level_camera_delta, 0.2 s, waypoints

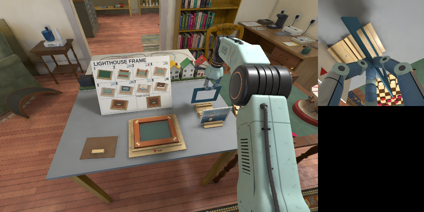R 282 498 624, -1 100 4, 77 -2 63, 0, tips 0 -6 146, 9 6 147, -6 3 146. Base. Camera 659, 0 72 69, 100 0 0

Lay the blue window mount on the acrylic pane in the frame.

R469485475509500508502t500513493i483488488m515492489 B500500500
